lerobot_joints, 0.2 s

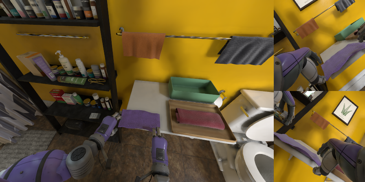R joints 25 33 -71 118 -76 -73 92, 364 -52 25, 71 1 -70, 70 0 71, 45, tips 15 17 124, 24 77 125, 6 77 125, -10 40 66. L joints 17 57 -47 137 -42 -55 82, 381 154 58, 52 -7 -85, -84 13 -52, 45, tips 15 -17 124, 24 -77 126, 7 -77 126, -10 -41 66. Torso joints 411. Base. Head 9 45. Camera 174 13 534, 70 11 -70, 16 -99 0
{"right_j1.pos": 25.5, "right_j2.pos": 33.3, "right_j3.pos": -71.3, "right_j4.pos": 118.3, "right_j5.pos": -75.6, "right_j6.pos": -73.1, "right_j7.pos": 92.4, "right_grip.pos": 47, "right_thumb_x.pos": 15.1, "right_thumb_y.pos": 16.9, "right_thumb_z.pos": 124.3, "right_index_x.pos": 23.6, "right_index_y.pos": 76.7, "right_index_z.pos": 125.5, "right_middle_x.pos": 6.2, "right_middle_y.pos": 76.7, "right_middle_z.pos": 125.4, "right_ring_x.pos": -10.1, "right_ring_y.pos": 40.2, "right_ring_z.pos": 66.0, "left_j1.pos": 17.3, "left_j2.pos": 57.2, "left_j3.pos": -47.0, "left_j4.pos": 137.3, "left_j5.pos": -42.2, "left_j6.pos": -55.0, "left_j7.pos": 81.7, "left_grip.pos": 47, "left_thumb_x.pos": 15.0, "left_thumb_y.pos": -17.0, "left_thumb_z.pos": 124.4, "left_index_x.pos": 23.6, "left_index_y.pos": -76.8, "left_index_z.pos": 125.6, "left_middle_x.pos": 6.6, "left_middle_y.pos": -76.7, "left_middle_z.pos": 125.8, "left_ring_x.pos": -9.9, "left_ring_y.pos": -40.5, "left_ring_z.pos": 65.8, "t1.pos": 410.9, "forward.pos": 0.0, "left.pos": 0.0, "turn_left.pos": 0.0, "pan.pos": 9.2, "tilt.pos": 44.6}

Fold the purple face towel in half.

{"right_j1.pos": 25.2, "right_j2.pos": 33.3, "right_j3.pos": -71.3, "right_j4.pos": 118.7, "right_j5.pos": -75.2, "right_j6.pos": -73.2, "right_j7.pos": 91.9, "right_grip.pos": 47, "right_thumb_x.pos": 15.1, "right_thumb_y.pos": 16.9, "right_thumb_z.pos": 124.2, "right_index_x.pos": 23.8, "right_index_y.pos": 76.7, "right_index_z.pos": 125.0, "right_middle_x.pos": 6.4, "right_middle_y.pos": 76.2, "right_middle_z.pos": 124.5, "right_ring_x.pos": -10.1, "right_ring_y.pos": 40.4, "right_ring_z.pos": 66.3, "left_j1.pos": 24.7, "left_j2.pos": 65.0, "left_j3.pos": -46.3, "left_j4.pos": 139.4, "left_j5.pos": -23.2, "left_j6.pos": -50.2, "left_j7.pos": 75.6, "left_grip.pos": 46, "left_thumb_x.pos": 14.9, "left_thumb_y.pos": -16.8, "left_thumb_z.pos": 124.1, "left_index_x.pos": 24.0, "left_index_y.pos": -76.9, "left_index_z.pos": 125.2, "left_middle_x.pos": 6.6, "left_middle_y.pos": -76.8, "left_middle_z.pos": 125.8, "left_ring_x.pos": -9.9, "left_ring_y.pos": -40.5, "left_ring_z.pos": 65.9, "t1.pos": 410.9, "forward.pos": 0.0, "left.pos": 0.0, "turn_left.pos": 0.0, "pan.pos": 9.3, "tilt.pos": 44.6}
